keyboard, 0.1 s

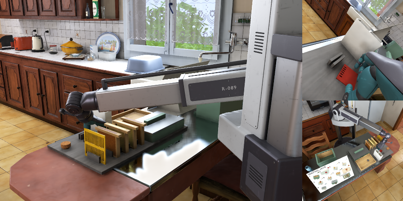R -248 528 1160, 0 100 0, 45 0 89, 28, tips 15 16 107, 16 80 107, 6 37 86, -8 32 78, -18 32 70. Base. Camera 550, 0 29 96, 100 0 0

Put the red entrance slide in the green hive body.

> f4
